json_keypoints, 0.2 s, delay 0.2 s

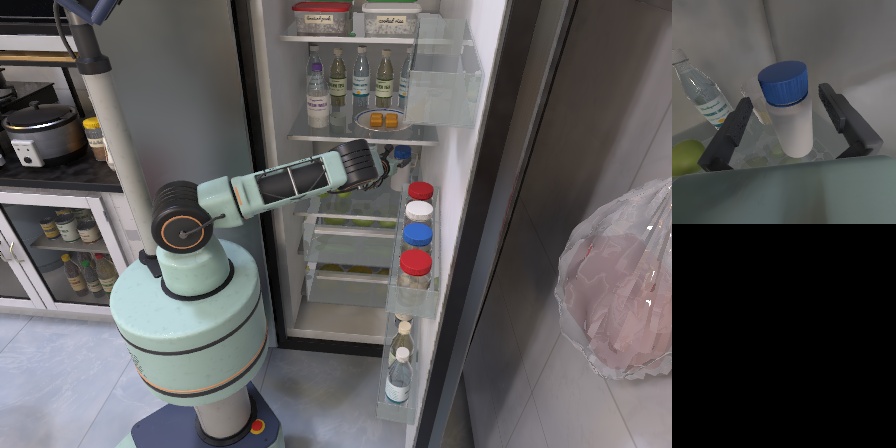R 878 157 152, 95 30 -11, 30 -95 0, 80. Camera -168 -791 855, 50 63 -59, 78 -62 -1
{"arm": {"points": [764.7, 121.3, 164.4, 863.2, 205.1, 151.7, 893.5, 109.8, 151.8]}}

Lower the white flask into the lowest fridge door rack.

{"arm": {"points": [817.0, 137.3, 164.3, 915.2, 221.5, 151.6, 945.9, 126.4, 151.6]}}
